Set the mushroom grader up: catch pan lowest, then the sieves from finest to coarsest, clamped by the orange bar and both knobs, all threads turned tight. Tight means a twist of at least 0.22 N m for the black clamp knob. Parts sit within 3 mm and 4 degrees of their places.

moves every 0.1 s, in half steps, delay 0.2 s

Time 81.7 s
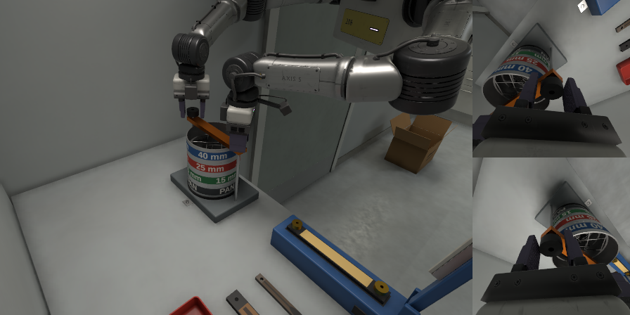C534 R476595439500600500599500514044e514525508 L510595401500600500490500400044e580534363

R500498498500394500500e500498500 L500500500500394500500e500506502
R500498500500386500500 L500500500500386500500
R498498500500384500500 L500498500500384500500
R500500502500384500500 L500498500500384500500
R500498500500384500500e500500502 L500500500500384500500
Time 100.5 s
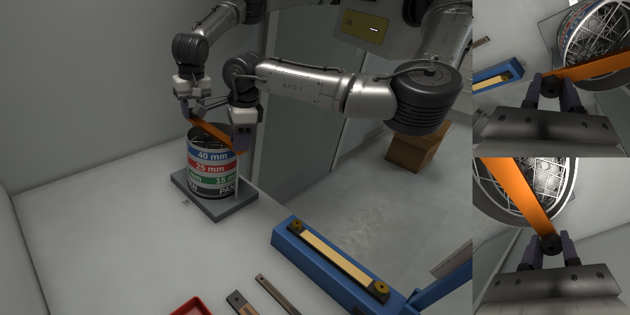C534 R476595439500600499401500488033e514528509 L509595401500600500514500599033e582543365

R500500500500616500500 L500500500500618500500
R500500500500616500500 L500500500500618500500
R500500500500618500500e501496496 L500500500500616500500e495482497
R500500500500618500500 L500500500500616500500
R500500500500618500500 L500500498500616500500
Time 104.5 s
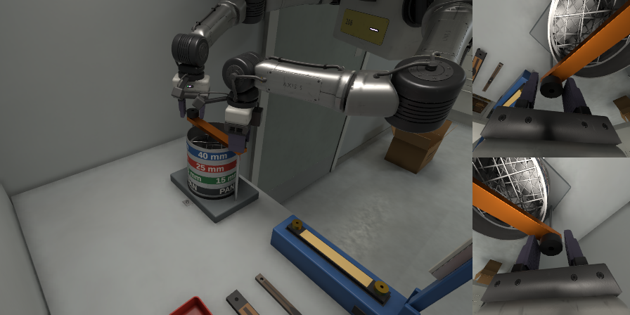C534 R476595439500600500402500481044e514528509 L509595401500600500506500600044e583544365

R500500500500384500500e500498498 L500498500500384500500
R500500500500384502500 L500500500500384500500
R500500500500384502500 L500502502500384500500
R500502500500384500500 L500502500500384500500
R500500500500384500500e501498496 L502500500500384500500e503514505
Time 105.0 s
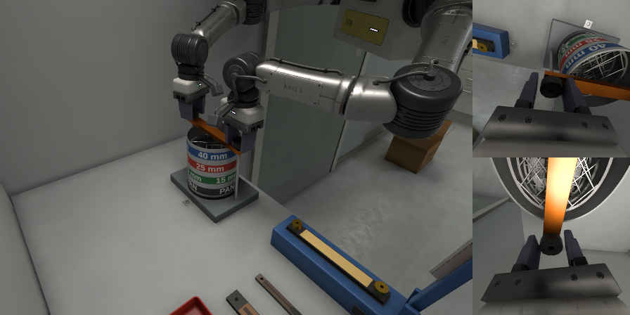C534 R476595439500600500467500406044e514528509 L509595401500600500417500556044e583548366

R500498498500386500500 L500498500500388500500
R500498500500398500500 L498500500500400500500
R500502500500418500460 L500502500500420500460
R500502500500454500460 L500500500500454500460
R500500500500482500460 L500500500500482500460
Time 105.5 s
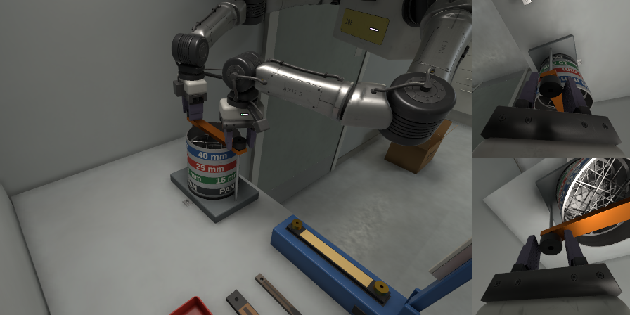C534 R476595439500600500559500419044e514529509 L509595401500600500407500464044e584552368

hold
L500500500500500500460
R500500500500502500466
hold
hold
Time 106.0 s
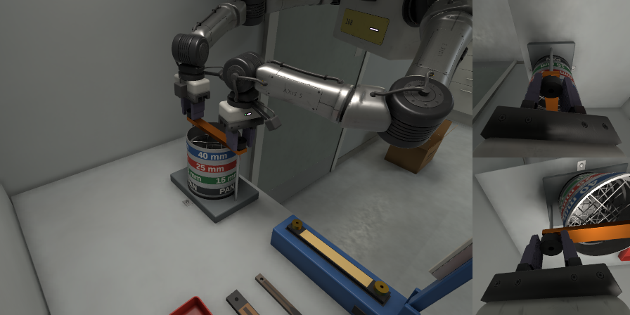C534 R476595439500600500570500428033e514529509 L510595401500600500413500451032e584552368

R500500500500530500500 L498500500500532500500
R500500500500562500500e499494498 L498500500500566500500
R500500500500590500500 L498500500500596500500e498480491
R500500500500606500500 L498500500500612500500
R498500500500616500500 L500500500500620500500
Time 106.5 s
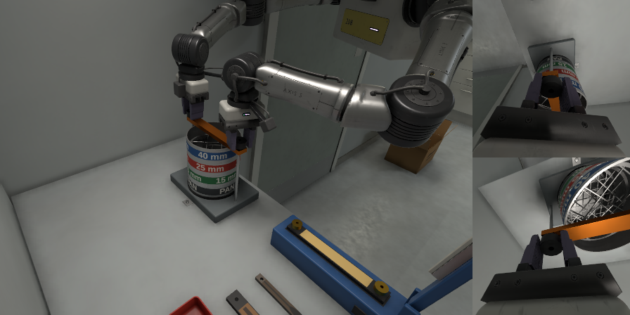C534 R476595439500600500546500411033e514528509 L510595401500600500402500478032e584550367

R498500500500616500500 L498500500500622500500
R500500500500616500500e500496498 L498500500500622500500e496478491
R500500500500616500500 L498500500500622500500
R500500500500618500500 L500500500500620500500
R500500500500618500500e500496500 L498500500500620500500
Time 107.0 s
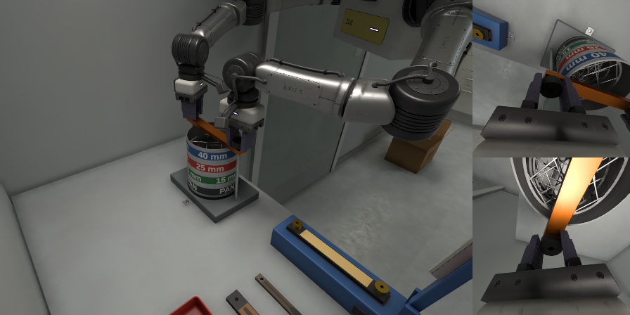C534 R476595439500600500449500414033e514528509 L510595401500600500434500575032e583545365

R500500500500616500500 L498500500500622500500
R500500500500616500500 L498500500500622500500
R500500500500616500500e500498498 L500500500500620500500e497482495
R500500500500618500500 L500500500500620500500
R500500500500618500500 L500500500500622500500
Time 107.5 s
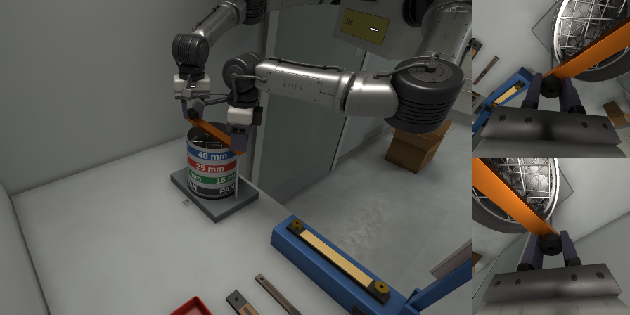C534 R476595439500600500400500501033e514528509 L510595401500600500535500594032e582542365

R500500500500616500500e500496500 L500500500500622500500
R500500500500616500500 L500500500500620500500
R500500500500616500500 L500500500500620500500e494486499
R500500500500618500500 L500500500500622500500
R500500500500614500500e500492498 L500500500500618500500
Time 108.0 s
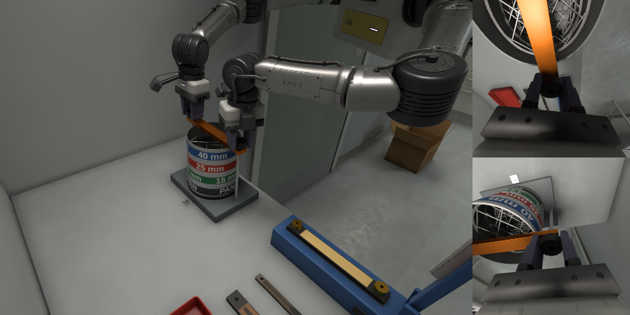C534 R476595439500600500450500587033e514527508 L510595401500600500599500514032e582538364

R500500500500600500500 L500500500500604500500
R500500500500584500500 L500500500500586500500
R500500500500564500500 L500500500500566500500
R500500500500550500500 L500500500500550500500
R500500500500550500500 L500500500500550500500e496488499
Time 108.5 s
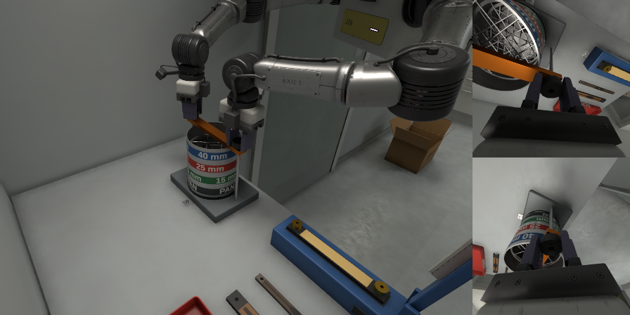C534 R476595439500600500535500594033e514526508 L510595401500600500572500431032e581536364

R500500500500556500500 L500500500500556500500
R500500500500560500500e500494498 L500500500500560500500
R500500500500560500500 L500500500500560500500
R500500500500554500500 L500500500500554500500
R500500500500544500500 L500500500500546500500
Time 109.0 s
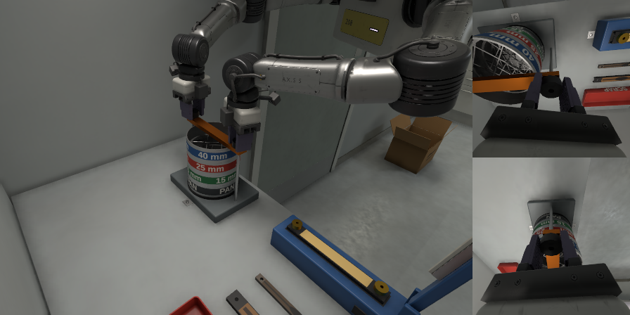C534 R476595439500600500573500569033e514526508 L509595401500600500534500406032e581534363

R498500500500530500500 L500500500500530500500
hold
hold
hold
hold
